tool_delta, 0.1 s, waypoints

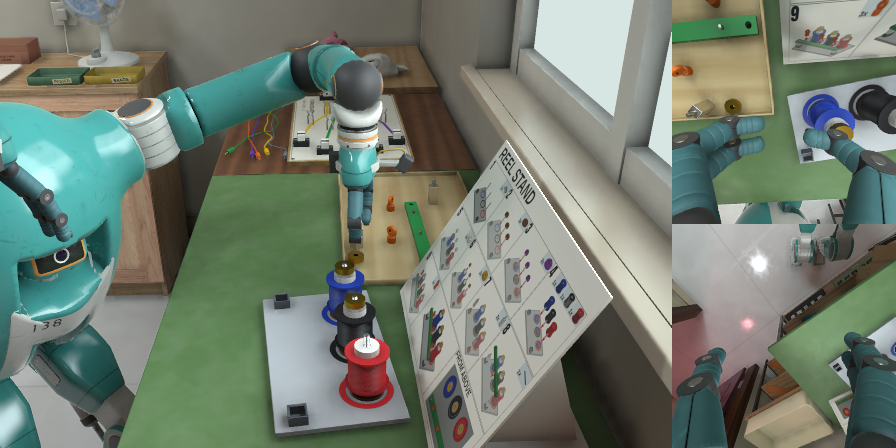R -353 348 617, 0 100 0, 54 0 84, 126, tips 0 -75 146, 12 74 147, -12 74 147. L 26 513 967, 0 100 0, -10 0 -99, 37, tips 0 28 130, 12 -27 131, -12 -27 130. Base. Camera 628, -1 46 89, 100 2 0

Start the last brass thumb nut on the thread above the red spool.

R500500500 L499478504500500462501t500500500i500500500m500500500 B499500500
